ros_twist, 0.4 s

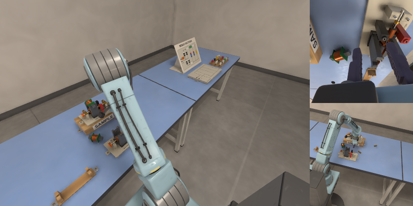R 521 -140 885, -4 9 -100, -93 -38 0, 38. Base. Camera -4 121 1458, 50 -57 -65, -75 -66 0

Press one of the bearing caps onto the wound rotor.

twist: {linear: {x: 0.079, y: -0.111, z: -0.099}, angular: {x: 0.23, y: 0.20, z: 1.21}}
gripper: {position: 0.058}
cmd_vel: {linear: {x: 0.000, y: 0.000}, angular: {z: 0.000}}
